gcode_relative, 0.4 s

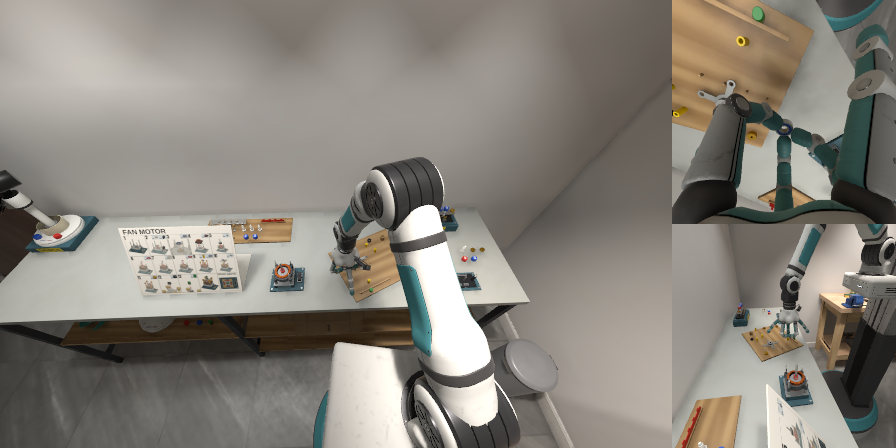R 507 219 955, 0 -1 -100, -4 100 -1, 16, tips 0 -15 133, 104 -33 137, 9 13 132, -10 14 133, -104 -33 136. Base. Camera 20 198 1808, 64 8 -76, 12 -99 0

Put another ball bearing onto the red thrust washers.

G91 G1 X-9.5 Y86.2 Z27.3 A-0.2 B0.0 C-8.3 S1.5
M100 (thumb) 0.0 2.0 -2.0
M100 (index) -1.1 -0.1 0.9
M100 (middle) -1.2 -1.1 -1.8
M100 (ring) 0.9 -1.1 -2.0
M100 (little) 2.1 -0.2 1.1
